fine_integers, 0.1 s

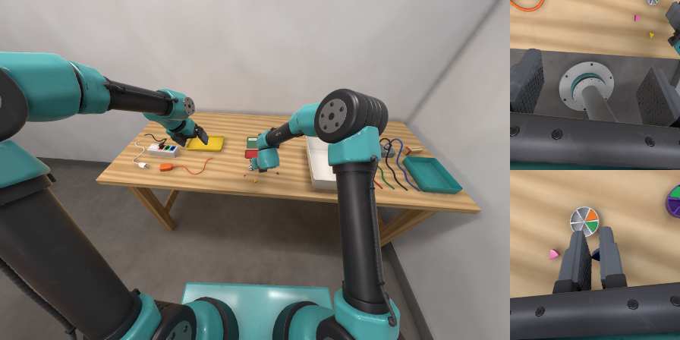R 672 12 67, 60 27 -76, 35 -93 -5, 12. L 598 268 271, 32 -24 -92, -10 -97 22, 94. Camera 49 2 700, 68 2 -74, 3 -100 0
67241,1204,6715,-27530,-4723,-10038,1241,59787,26847,27068,28668,-932,4893,9400

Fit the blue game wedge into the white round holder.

67586,2170,6625,-28410,-2628,-9680,1158,59781,26864,27066,28663,-930,4894,9400
